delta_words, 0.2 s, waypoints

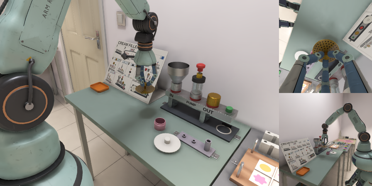R 22 334 715, 0 100 1, 68 -1 73, 13, tips 0 -12 147, 13 8 146, -14 8 146. Base. Camera 519, 0 48 88, 100 0 0

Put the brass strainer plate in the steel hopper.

R right 22 up 49 away 10 ccw 16 close 12t500507497i490495495m512493494 B500500500
